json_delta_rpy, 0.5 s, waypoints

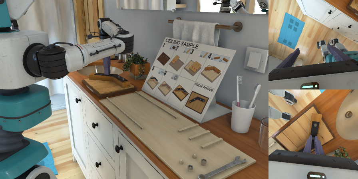R 546 -126 74, 0 0 -100, 98 19 0, 13. L 290 300 223, 0 0 -100, 0 -100 0, 128. Base. Camera -497 -796 439, 84 41 -36, 43 -90 -1

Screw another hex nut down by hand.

{"right": {"position": {"x": 0.0, "y": -0.1, "z": 0.5}, "rotation": {"roll": 0.0, "pitch": -0.1, "yaw": -60.9}, "grip": 0.08}, "left": {"position": {"x": 0.0, "y": 0.1, "z": -0.1}}}
